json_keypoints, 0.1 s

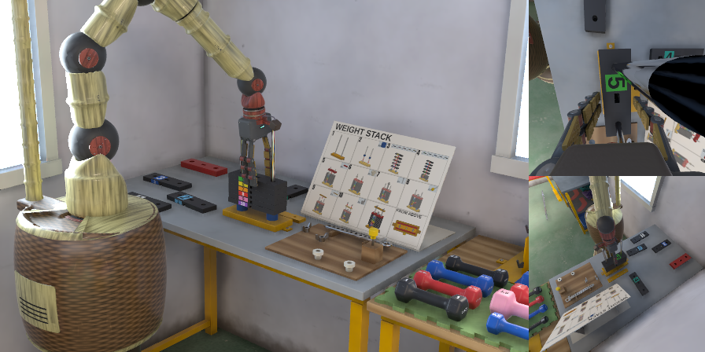R 467 -202 865, 10 -2 -99, 99 -5 11, 67. Base. Camera -1257 -1561 1562, 75 58 -30, 62 -79 1
{"arm": {"points": [454.9, -199.0, 984.3, 424.1, -199.4, 860.4, 510.6, -203.9, 869.5]}, "base": [0.0, 0.0, 0.000]}

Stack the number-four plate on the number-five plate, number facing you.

{"arm": {"points": [456.5, -199.4, 1000.9, 425.9, -199.6, 877.0, 512.3, -204.2, 886.2]}}
